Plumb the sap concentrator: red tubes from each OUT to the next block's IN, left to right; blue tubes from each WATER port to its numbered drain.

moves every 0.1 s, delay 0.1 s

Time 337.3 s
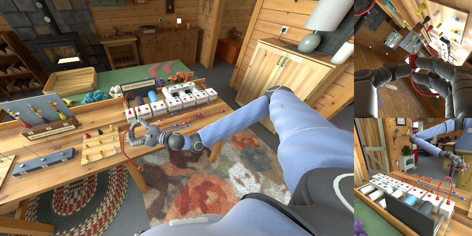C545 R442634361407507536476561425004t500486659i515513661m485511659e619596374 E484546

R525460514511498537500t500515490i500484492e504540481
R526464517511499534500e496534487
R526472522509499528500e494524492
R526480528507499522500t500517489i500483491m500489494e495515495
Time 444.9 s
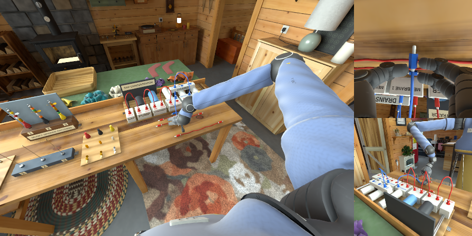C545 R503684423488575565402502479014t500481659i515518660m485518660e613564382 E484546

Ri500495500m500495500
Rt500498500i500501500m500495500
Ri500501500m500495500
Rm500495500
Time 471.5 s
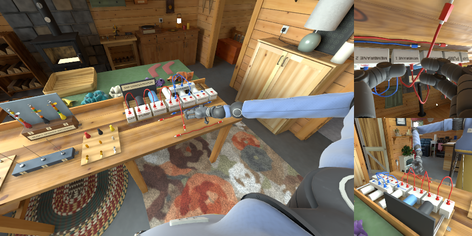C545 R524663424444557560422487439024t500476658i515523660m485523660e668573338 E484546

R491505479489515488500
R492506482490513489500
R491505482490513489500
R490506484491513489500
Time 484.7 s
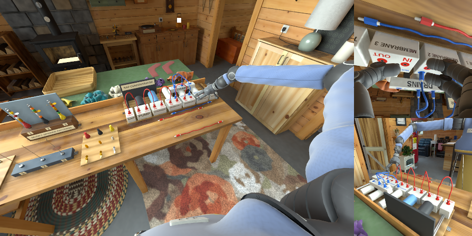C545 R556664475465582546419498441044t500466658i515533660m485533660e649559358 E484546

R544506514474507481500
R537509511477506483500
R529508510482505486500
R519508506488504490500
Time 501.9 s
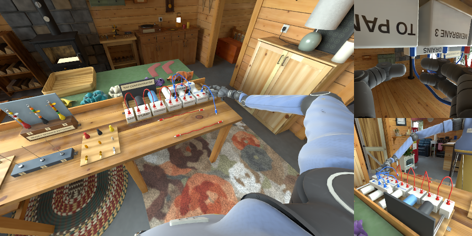C545 R573662494420515558441494419024t500476658i515523660m485523660e648591353 E484546

R535502458493503492500
R522501457490505487500
R509501457487505484500
R501501457485505482500
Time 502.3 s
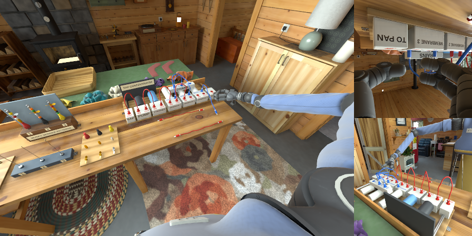C545 R584662476427531561435494424024t500476658i515523660m485523660e665577337 E484546

R498503455483507479500
R495505453481508476500
R495507459482507477500
R495509469485505481500
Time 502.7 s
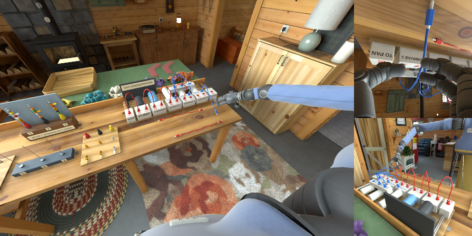C545 R584663457448564556425498434024t500476658i515523660m485523660e676563326 E484546

R496511482489504487500
R498510495493502492500
R499507502
R499504503
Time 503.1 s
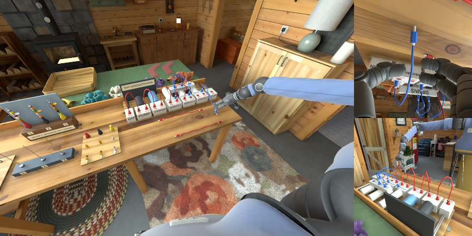C545 R583666450462578550422502437024t500476658i515523660m485523660e675561328 E484546

hold
hold
hold
hold
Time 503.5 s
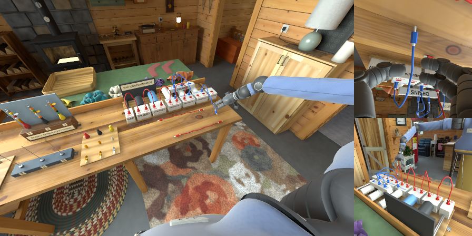C545 R582666449462579549422502437024t500476658i515523660m485523660e674560327 E484546

hold
R500501500
hold
hold
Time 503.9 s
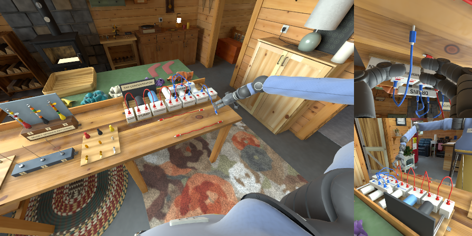C545 R582665449462578549422502437024t500476658i515523660m485523660e675560328 E484546

R501504502
R501509502
R501516502
R502525501
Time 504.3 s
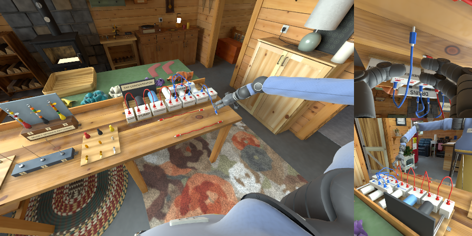C545 R582668449462579549422502437024t500476658i515523660m485523660e674561328 E484546

R502531501500501501500
R502532503
R500528505
R497521506
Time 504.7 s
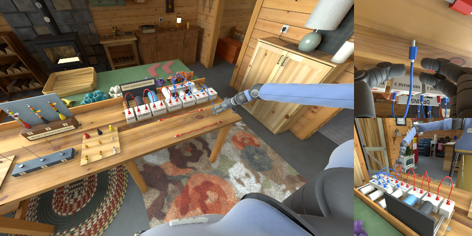C545 R582679450462578549422501438024t500476658i515523660m485523660e672564331 E484546

R497515506t500504500i500496500m500496500
R498509505t500505500i500495500m500495500
R498507503i500495500
Rt500503500i500495500m500495500
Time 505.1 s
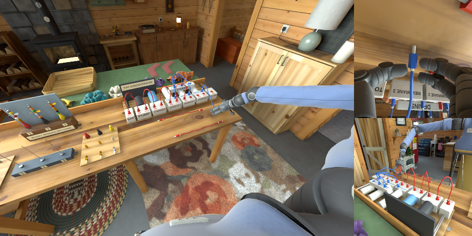C545 R581684451462578549422501438017t500480658i515519660m485519660e670566334 E484546

Rt500503500i500495500m500495500
Rt500503500i500495500m500495500
Rt500500501i500499500m500495500
R501503502t500498500i500501500m500495500
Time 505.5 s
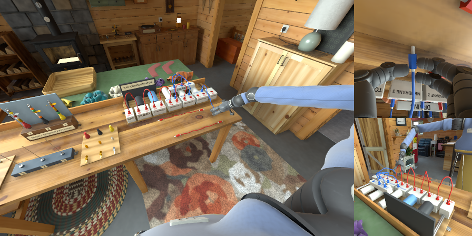C545 R581684451462578549422501438010t500482659i515515661m485514660e670567334 E484546

Rm500495500
Rm500494500
Rm500494500
Rm500494500
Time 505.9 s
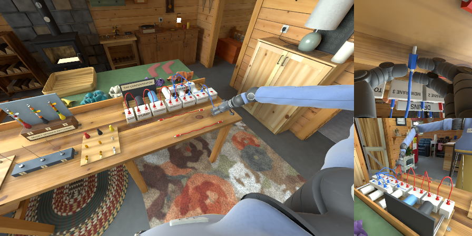C545 R581684452462578549422501438010t500480659i515516660m485509661e670567335 E484546

Rt500502499i500499499m500499499
Rt500509496i500494497m500495496
Rt500513494i500490495m500492494
hold
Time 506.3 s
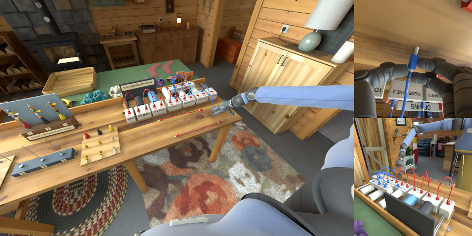C545 R581684451462578549422501438006t500482658i515515660m485506660e670567334 E484546

R501503502
Rt500510495i500490496
Rt500511494m500492495
Ri500489495m500491495
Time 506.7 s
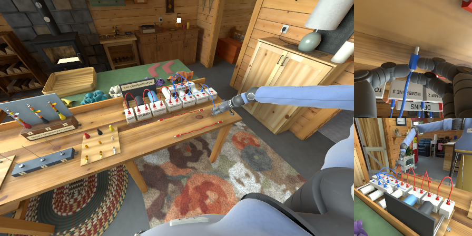C545 R581684452462578549422501438004t500483658i515515660m485505659e670567335 E484546

Rt500512494
R501502502i500488494m500490494
R500499502t500513493
R498494504t500513493i500487494m500489494
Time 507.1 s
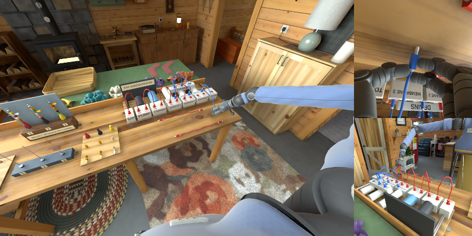C545 R581684452462578549422501438004t500484658i515515660m485505659e670567335 E484546

R494488507502501501500
R488482512505503502500t500514492i500486493
R482477516508505503500t500515492m500488493e502492498
R474473522511508505500t500515491i500485493e499494502
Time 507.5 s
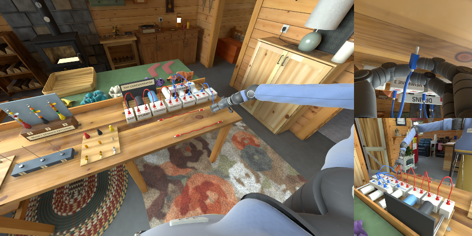C545 R577677455462575554420503440003t500484658i515515660m485505660e670566334 E484546

R466468529514510506500t500516491e496501505
R462467532516511507500t500517490i500484492m500487492e493504509
R461466533517512507500t500519488i500482490m500485490
R462468533518512507500t500521486i500480488m500483489
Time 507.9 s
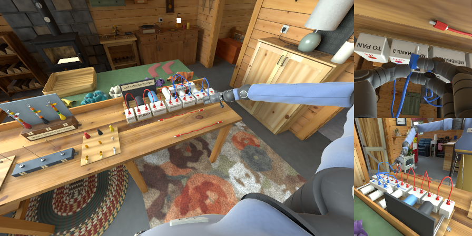C545 R563662468466559573412507454003t500484658i515515661m485505660e666567339 E484546

R464469532517511507500
R467473533516510506500t500521486
R470478534514509505500e474507526
R474484538511507504500
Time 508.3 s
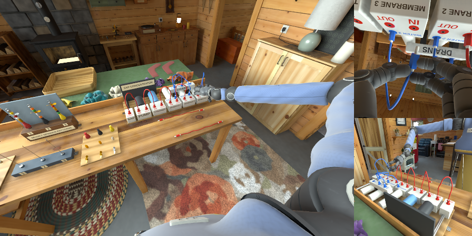C545 R548648482475538589405508470002t500485658i515515661m485504659e657572349 E484546

R478491543508505503500i500479488
R483499546505503502500
R486504549e471505522
R489507547e472501521
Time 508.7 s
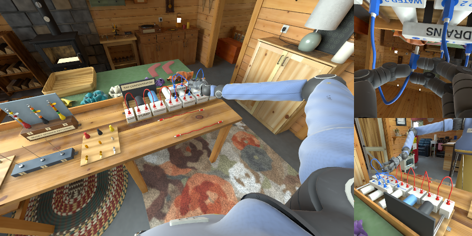C545 R540644500479528594403507476002t500485658i515515661m485504659e644576360 E484546

R491507544e473499520
R493507537
R494505530
R496504522
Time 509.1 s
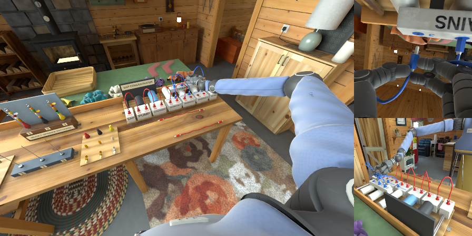C545 R536645517479527594403507476002t500485658i515515661m485504659e631578369 E484546

R498503514
R499502508
hold
hold
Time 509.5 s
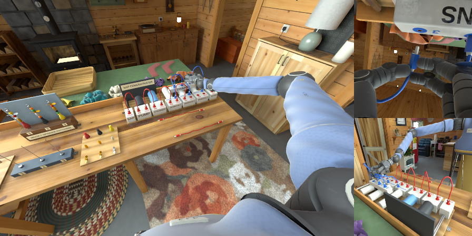C545 R534646522479528594403507476002t500485658i515515661m485504659e627579371 E484546

hold
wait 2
R501504502
R501504502
hold
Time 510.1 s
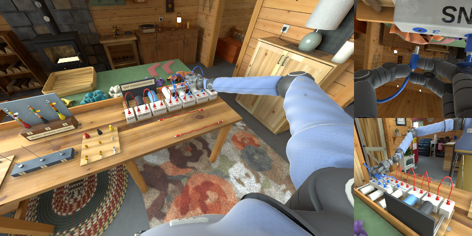C545 R535646522479528594403507476002t500485658i515515661m485504659e627579372 E484546

hold
R500507500502499498500
R499511498504499496500
R499515498504499496500
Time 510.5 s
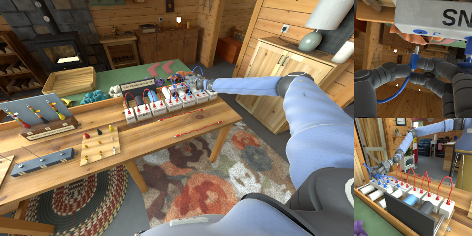C545 R535647521479526594403509476002t500485658i515515661m485504659e626580372 E484546

R500515499503499497500
R501515500
R500514501e499498500
R500511502
